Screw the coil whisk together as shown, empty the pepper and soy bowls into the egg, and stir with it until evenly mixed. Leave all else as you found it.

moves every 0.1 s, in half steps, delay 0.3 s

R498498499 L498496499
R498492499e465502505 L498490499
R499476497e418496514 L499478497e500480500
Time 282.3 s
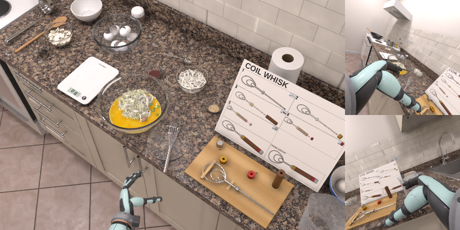C554 R565765317467533588591486539080t513490603i518589604m503590605e557785202 L479748368575531559562500422081t513510603i518411604m503411605e419785288

R499464497e400480521 L499466497e498466496
R498466499e411470522 L498466499e498464496
R498480499e428476521 L498478499e496474495
Re452490516
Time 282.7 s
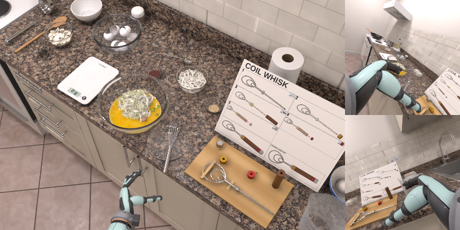C554 R565761317467533588591486539080t513490603i518589604m503590605e549785203 L479745368575531559562500422081t513510603i518411604m503411605e419783288

hold
hold
R503496499
L501498498
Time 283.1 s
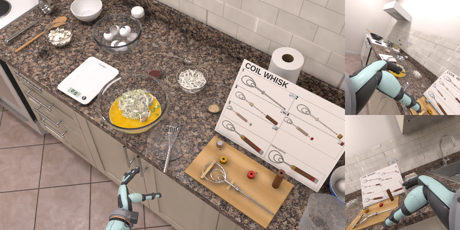C554 R565758317467533588591486539080t513490603i518589604m503590605e533780207 L478742368575531559562500422081t513510603i518411604m503411605e419777287

B502501499
B509505493
B518510486
B528515479
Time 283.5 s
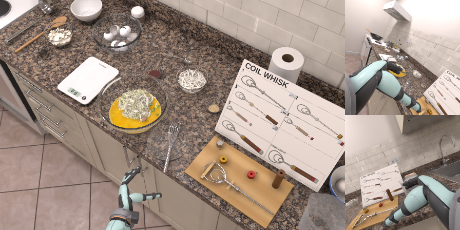C554 R565758317467533588591486539080t513490603i518589604m503590605e533781208 L479742368575531559562500422081t513510603i518411604m503411605e419778287

B538520472
B546524466
B551527461
B555528458
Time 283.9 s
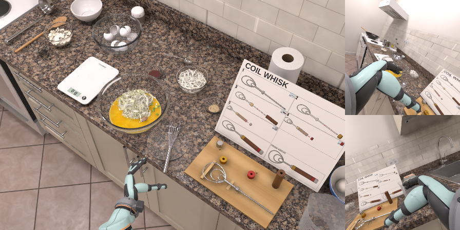C554 R567758322472532590593485535080t513490603i518589604m503590605e530781215 L483741377577531555558500419081t513510603i518411604m503411605e419778298

B557528458
B556528458
B553527460
B549526463
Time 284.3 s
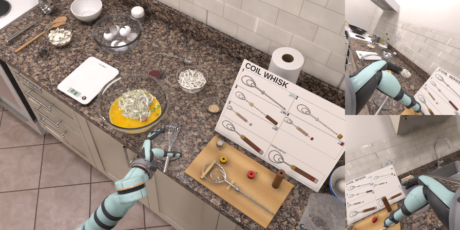C554 R573758339483533593596485523080t513490603i518589604m503590605e524781234 L496742404584531545548500412081t513510603i518411604m503411605e423778330

B543523468
B535518474
B525513481
B515508489
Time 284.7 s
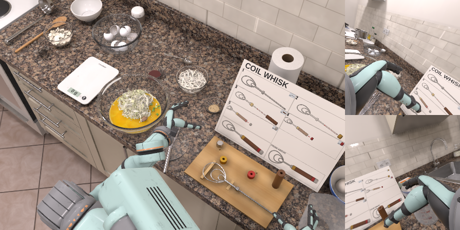C554 R581758354494533594598486512080t513490603i518589604m503590605e519781255 L513742428588532535537499407081t513510603i518411604m503411605e432778363

hold
hold
hold
hold
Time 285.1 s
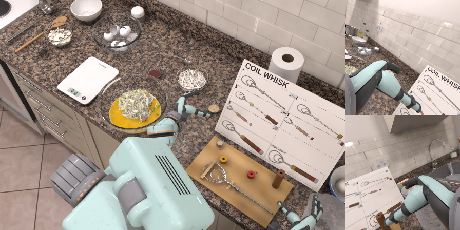C554 R585758360499533594599486507080t513490603i518589604m503590605e518780266 L521742437590531530532499405081t513510603i518411604m503411605e437778379

hold
hold
hold
hold
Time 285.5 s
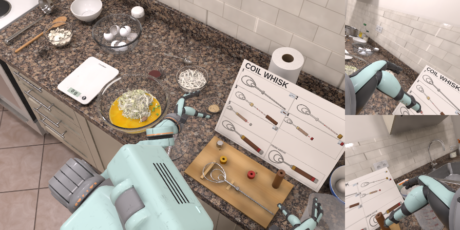C554 R585758358498533594599485507080t513490603i518589604m503590605e518781267 L520742435590531531532500405081t513510603i518411604m503411605e437778380

hold
R476502533493482496500t500504501i500497501m500496500e555506486
R452510571486464492500t500509501i500491501m500491500e613510480
R446514582483458490500t500504501i500496501m500499500e637502492
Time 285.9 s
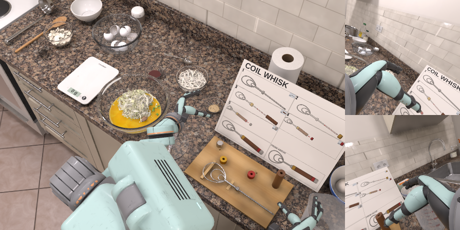C554 R585758359498533594599486507080t513490603i518589604m503590605e518781267 L520742436590531531532500405081t513510603i518411604m503411605e437778380

R448514578484456488500t500519503i500487502m500493500e617498517
R443512573485454486500t500503500i500498500m500497500e594494536
R436508569484454484500i500497500m500495500
R433504563484452479500t500496498i500501499m500497500
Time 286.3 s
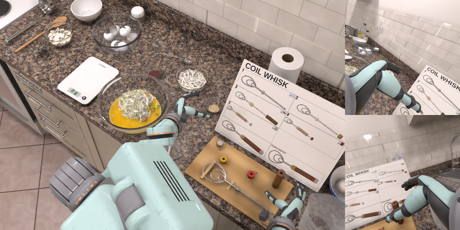C554 R576760371481541589594482528074t513496605i518582606m503584605e537782265 L520742436590531531532500405081t513510603i518411604m503411605e437778380

R435502557485450478500t500506500i500496500m500495500
R437502549488452477500t501526499i499483500m500489499
R440502544488452477500t500504500i500499500m500499500
R441500537487452474500t500493499i500505499m500503500
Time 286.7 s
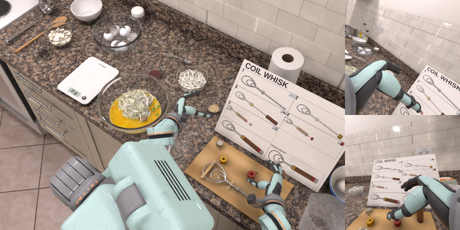C554 R562763386459555573576476560066t513500605i518579606m503580605e557780275 L520742436590531531532500405081t513510603i518411604m503411605e437778380

R444500532491452472500
R445500526491452472500
R450498522491454472500
R455498518494454471500t500498500
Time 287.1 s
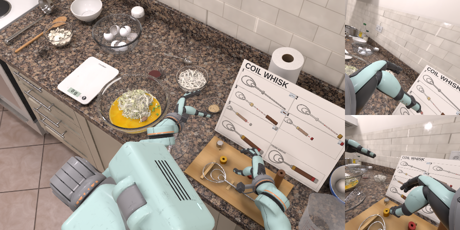C554 R549765396449570550545472585052t513510605i517573606m503576605e574772288 L521742436590531531532500405081t513510603i518411604m503411605e437778380

R459498515495454469500
R463498511495454469500
R467498509497454470500
R471498506497456470500
